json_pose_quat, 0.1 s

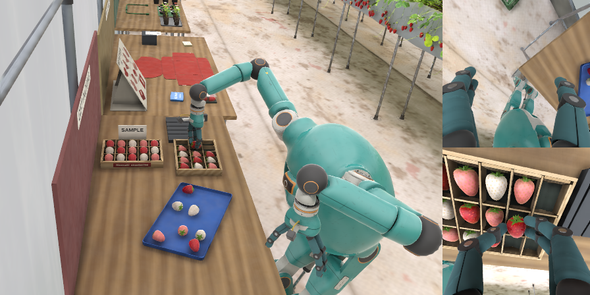R 375 -475 60, -1 0 -100, 3 -100 0, 27, tips 0 -23 146, 12 20 147, -12 21 147. L 376 412 225, 0 0 -100, 59 -81 0, 126, tips 0 75 145, 12 -74 147, -12 -74 147. Camera 905 1157 1027, -32 -81 -50, -94 32 8
{"right": {"position": [0.375, -0.475, 0.060], "rotation": [0.001, -1.000, -0.015, 0.004], "gripper": 0.027, "thumb": [0.000, -0.023, 0.146], "index": [0.012, 0.020, 0.147], "middle": [-0.012, 0.021, 0.147]}, "left": {"position": [0.376, 0.412, 0.225], "rotation": [0.002, 0.950, 0.312, -0.001], "gripper": 0.126, "thumb": [0.000, 0.075, 0.145], "index": [0.012, -0.074, 0.147], "middle": [-0.012, -0.074, 0.147]}}

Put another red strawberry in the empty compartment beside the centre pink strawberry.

{"right": {"position": [0.375, -0.476, 0.052], "rotation": [0.000, -1.000, -0.015, 0.003], "gripper": 0.023, "thumb": [0.000, -0.021, 0.145], "index": [0.012, 0.019, 0.146], "middle": [-0.012, 0.020, 0.146]}, "left": {"position": [0.376, 0.412, 0.226], "rotation": [0.001, 0.950, 0.311, -0.001]}}
